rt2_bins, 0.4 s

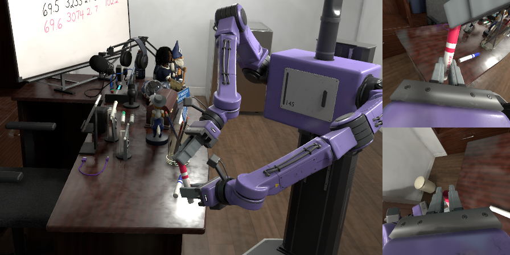R 666 -76 181, 80 -7 -60, -32 -89 -33, 17. L 665 -44 95, 3 -93 -37, -100 -3 1, 16. Camera 1464 653 690, -70 -61 -36, -67 74 5

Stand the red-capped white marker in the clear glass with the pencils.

0 128 128 128 128 128 128 255 128 128 128 129 127 128 129
